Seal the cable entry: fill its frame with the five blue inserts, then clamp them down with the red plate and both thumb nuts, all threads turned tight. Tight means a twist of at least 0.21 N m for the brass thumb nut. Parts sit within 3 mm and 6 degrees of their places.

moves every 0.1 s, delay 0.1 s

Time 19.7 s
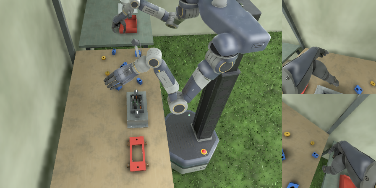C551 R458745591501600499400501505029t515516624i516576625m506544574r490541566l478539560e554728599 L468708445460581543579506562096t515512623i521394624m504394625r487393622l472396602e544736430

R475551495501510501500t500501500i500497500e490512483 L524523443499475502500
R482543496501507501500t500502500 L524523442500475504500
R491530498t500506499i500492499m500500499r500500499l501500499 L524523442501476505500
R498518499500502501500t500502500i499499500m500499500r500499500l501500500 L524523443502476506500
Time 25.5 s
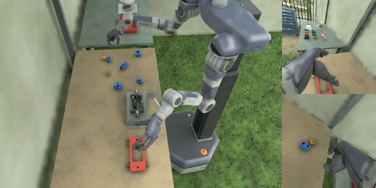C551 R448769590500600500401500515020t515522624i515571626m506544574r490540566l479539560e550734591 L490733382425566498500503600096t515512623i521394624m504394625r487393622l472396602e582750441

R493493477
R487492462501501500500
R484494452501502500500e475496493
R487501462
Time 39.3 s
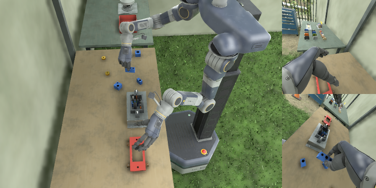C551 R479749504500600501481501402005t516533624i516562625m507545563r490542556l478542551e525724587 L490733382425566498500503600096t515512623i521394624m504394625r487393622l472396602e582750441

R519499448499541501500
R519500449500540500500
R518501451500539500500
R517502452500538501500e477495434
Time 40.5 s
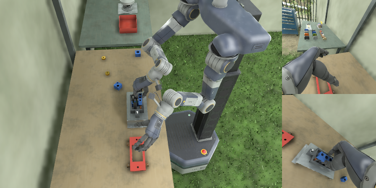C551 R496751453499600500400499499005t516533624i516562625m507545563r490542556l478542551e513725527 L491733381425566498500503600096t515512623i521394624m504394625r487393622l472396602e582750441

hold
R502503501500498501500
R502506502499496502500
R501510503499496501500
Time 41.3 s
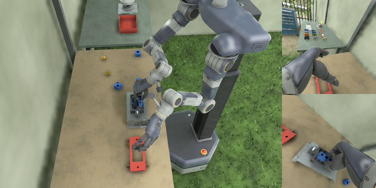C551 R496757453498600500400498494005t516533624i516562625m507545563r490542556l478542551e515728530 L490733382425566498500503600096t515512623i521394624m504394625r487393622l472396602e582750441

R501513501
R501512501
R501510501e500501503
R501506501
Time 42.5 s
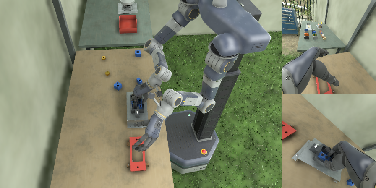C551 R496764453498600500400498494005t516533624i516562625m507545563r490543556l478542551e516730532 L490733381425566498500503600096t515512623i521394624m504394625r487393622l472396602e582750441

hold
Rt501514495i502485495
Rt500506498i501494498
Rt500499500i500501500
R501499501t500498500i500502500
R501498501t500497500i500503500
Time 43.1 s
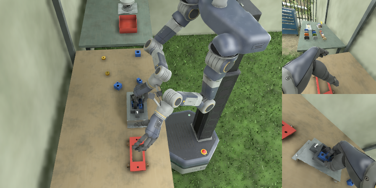C551 R496765454498600500400498494007t516532624i515563626m507545563r490543556l478542551e517731532 L490733381425566498500503600096t515512623i521394624m504394625r487393622l472396602e582750441

R501497501t500497500i500503500
R500497501t500497500
Ri500502500
hold
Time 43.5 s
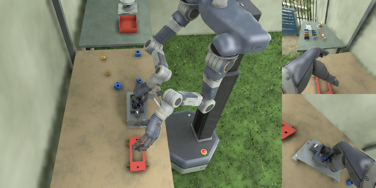C551 R496764454498600500400498494012t515529624i515566626m507545563r490543556l478542551e516730532 L490733381425566498500503600096t515512623i521394624m504394625r487393622l472396602e582750441

hold
R501489501t500495500i500504500m500499502r500499502l500499501
R499477503500501500500t500487500i500512500m500499506r500498503l500499504
R490471515500506500500t500483500i500515500m500498507r501497504l500499503
R478471529500512500500m499499507r500499506l501499505
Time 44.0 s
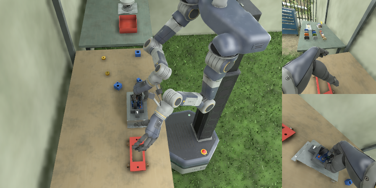C551 R495759454498600500400498495019t515523624i515572626m507544565r490542558l478541552e515729531 L490733381425566498500503600096t515512623i521394624m504394625r487393622l472396602e582750441

R467481542500518499500m499500505e492496519
R461494550500521499500t500498500m500501504r500500504l500500503e495500525
R459500552500522499500l500500502e499503526
R459503552500522500500r500500502e500503524
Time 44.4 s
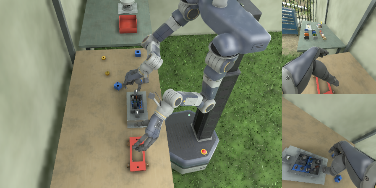C551 R482751471499600500402499519037t515511624i515583625m506543573r490541564l478540557e512728539 L490733381425566498500503600096t515512623i521394624m504394625r487393622l472396602e582750441

R460509551500522500500e502503522
R462516548501521500500r500500501l501500501e504504519
R470527538501517500500e507506514
R479536527500512500500l501499501e510508510
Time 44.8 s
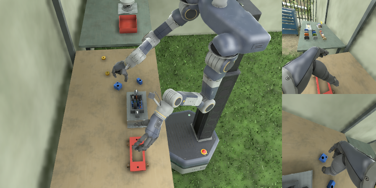C551 R464755493500600500414500551037t515511624i515583625m507544574r490540566l478540559e514730549 L490733382425566498500503600096t515512623i521394624m504394625r487393622l472396602e582750441

R489532515500506500500e509507506
R498522505
R501511501
hold
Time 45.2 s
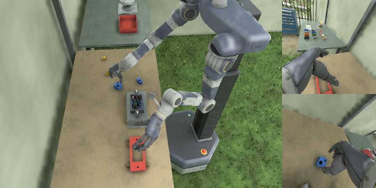C551 R458769501501600500420500560037t515511624i515583625m507544574r490540566l479539560e518733552 L490733382425566498500503600096t515512623i521394624m504394625r487393622l472396602e582750441

hold
hold
R501509500t500505500i500495500
R501518500500499500500
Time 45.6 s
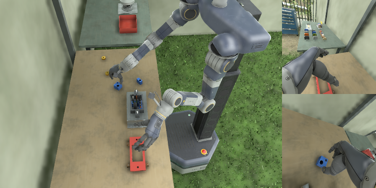C551 R458770501500600500420500560037t515511624i515583625m507544574r490540566l479539560e518733552 L490733382425566498500503600096t515512623i521394624m504394625r487393622l472396602e582750441

R502521500500498500500i500495500
R501519500t500504500i500495500
R501514500i500495500
R501509500t500504500i500495500
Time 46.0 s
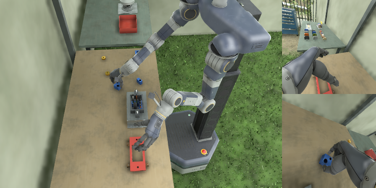C551 R458779501501600500419500559028t515516624i515576625m507544574r490540566l479539560e521735552 L490733382425566498500503600096t515512623i521394624m504394625r487393622l472396602e582750441

Rt500504500i500495500
R501501501t500504500i500495500
Rt500504500i500495500
Ri500496499
Rt500510498i501491498m500500498r500500498l500501498
Rt501516497i502485496m500500497r500500497l500500497
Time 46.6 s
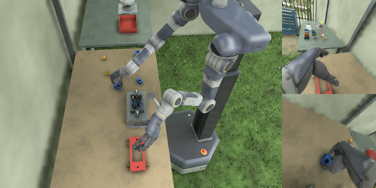C551 R458781501500600500419500559022t515520625i515570625m507544574r490540566l479539559e522736552 L490733382425566498500503600096t515512623i521394624m504394625r487393622l472396602e582750441

Rt501517496i502484496m500500497
Rt501518496i502482495m500500497r500500497l501500497
R501497500m500500497r500500497
R501489500m500500497l501501498
R501479500m500500497r500500497l500500498e492494502
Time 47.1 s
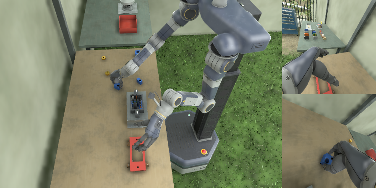C551 R458780501500600500419500559020t515521624i515570625m507544569r490540561l479539555e521736552 L490733382425566498500503600096t515512623i521394624m504394625r487393622l472396602e582750441

R504463498500499500500
R507450494500496500500m500500497r500501497l500500498
R515447485500492500500
R523451477500488500500m500500497l500501498e484486490
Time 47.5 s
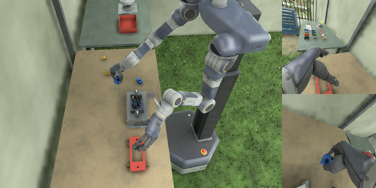C551 R460762498500600500417500555020t515521624i515570625m507544566r491540558l479540553e517733552 L490733382425566498500503600096t515512623i521394624m504394625r487393622l472396602e582750441

R531463467500483500500m500501498r499501498e487489487
R537477460500480500500e493493483
R541489456500478500500e497497481
R542497455500477500500m500500499r500502499l500501499e500498480
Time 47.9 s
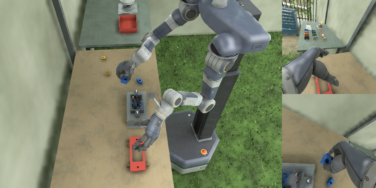C551 R474748483500600500405500531021t515521624i515570625m507545563r490541556l479541551e512728546 L490733382425566498500503600096t515512623i521394624m504394625r487393622l472396602e582750441

R539502459500479500500e501499481
R533503466500482500500e501499484
R524505476499487500500
R514505486499493500500
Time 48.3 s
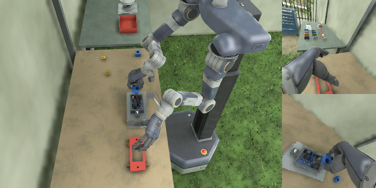C551 R490749465499600501400499501021t515521624i515570625m507545562r490543556l478541551e512728538 L491733381425566498500503600096t515512623i521394624m504394625r487393622l472396602e582750441

R507503494500497500500
R502501499500499500500
hold
hold
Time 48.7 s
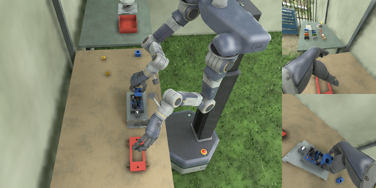C551 R492751462499600500400499496021t515521624i515570625m507545562r490543556l478541551e513728536 L490733381425566498500503600096t515512623i521394624m504394625r487393622l472396602e582750441

R501503502500500500500
R502507501501500500500
R502511501502500501500
R501513501
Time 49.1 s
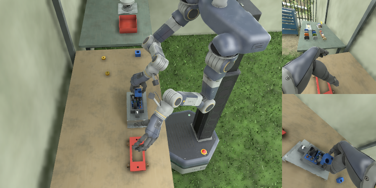C551 R492753462499600502400499496021t515521624i515570625m507545562r490543556l478541551e514729536 L490733382425566498500503600096t515512623i521394624m504394625r487393622l472396602e582750441

R500513501
R501514501
R501514501
R501513501
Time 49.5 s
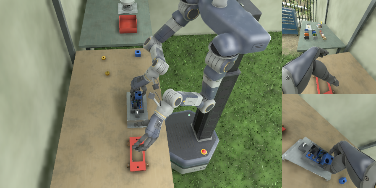C551 R493760462499600502400499496021t515521624i515570625m507545562r490543556l478541551e516731537 L490733381425566498500503600096t515512623i521394624m504394625r487393622l472396602e582750441

R501512501e501502504
R501509501
R501505501
hold
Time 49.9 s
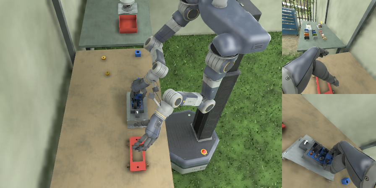C551 R492765462498600502400499496021t515521624i515570625m507545562r490543556l478541551e517732539 L490733381425566498500503600096t515512623i521394624m504394625r487393622l472396602e582750441

hold
Rt500513497i502487497
Rt500504499i501495499
Rt500499500i500501500
Rt500498500i500502500
Rt500497500i500503500
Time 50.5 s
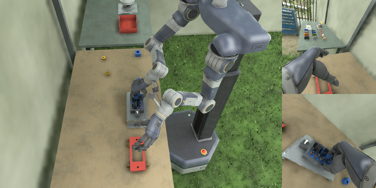C551 R492765462499600502400499496023t515520624i515571625m507545562r490543556l478541551e517732539 L490733381425566498500503600096t515512623i521394624m504394625r487393622l472396602e582750441

Rt500497500i500503500
Ri500503500m500500501
Rt500499500m500499505r500499502l500499503
Ri500502500m500498507r500498506l501497504
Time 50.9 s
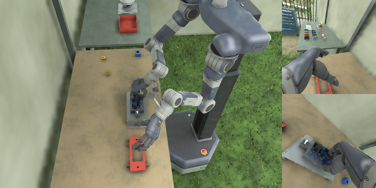C551 R493765462498600502400499496028t515517624i515575625m507545563r490543556l478541551e517732539 L490733382425566498500503600096t515512623i521394624m504394625r487393622l472396602e582750441

R501497501t500505500i500496500m499499510r500497510l501498509
R501490501l501499506
R501481503500499500500t500503500i500497500l500500504
R501471513500496500500t500504499i500496499
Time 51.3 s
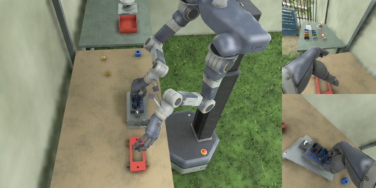C551 R493762462499600502400499496022t515521624i515572625m506543573r490540565l479539559e517732538 L490733382425566498500503600096t515512623i521394624m504394625r487393622l472396602e582750441

R500466526499491500500t501510498i501489498m500501498r500501498l500501499
R501478542499485499500t500502500i500497500m500501501r500501500l501500500
R502493554500480498500t501506499i501493499m500500499r500500499l500500499e534523556
R502500556500479499500t499495501i499506501m500500502r500500501l500500501e561534549
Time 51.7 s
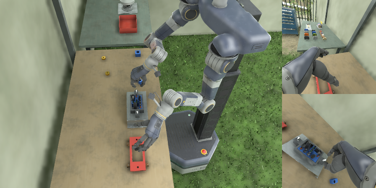C551 R493751476499600501402500478014t516526623i516567625m506544573r490541565l479539559e517732549 L490733381425566498500503600096t515512623i521394624m504394625r487393622l472396602e582750441

R502501553500480499500l500500501e577534530
R502504548500482500500r500500501e585529506
R501510541500484500500e587523477
R500514538500486500500e578513452
